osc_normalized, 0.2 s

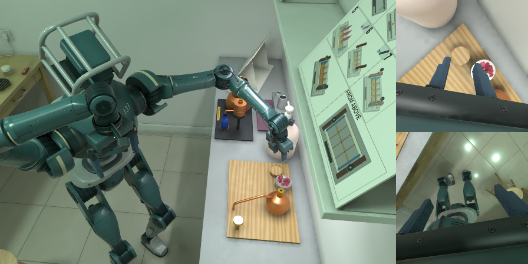R 329 -128 488, 0 0 -100, 0 -100 0, 110. L 532 503 140, 7 25 -97, 96 -29 0, 40. Base. Camera 871 -408 1117, -49 55 -68, 75 66 -1

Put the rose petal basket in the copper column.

[0.000, 0.000, 0.000, 0.000, 0.000, 0.000, -1.00, 0.192, -0.130, -0.080, 0.000, 0.000, 0.000, 0.26, 0.000, 0.000, 0.000]
